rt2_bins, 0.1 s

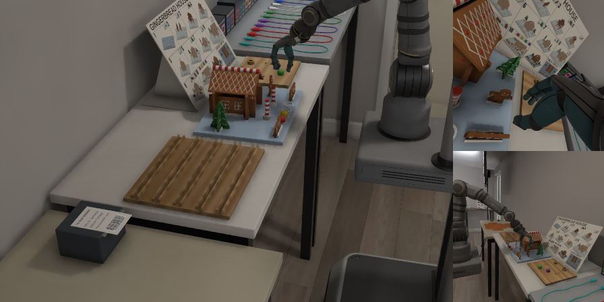R 440 -153 941, -1 1 -100, 88 -47 -1, 32, tips 13 17 105, 18 62 105, 3 62 105. Base. Camera 104 1679 1734, 24 -83 -51, -96 -26 -2

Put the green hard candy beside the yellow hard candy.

0 132 113 124 129 128 143 153 128 128 128 128 128 128 128 128 128 128 128 128
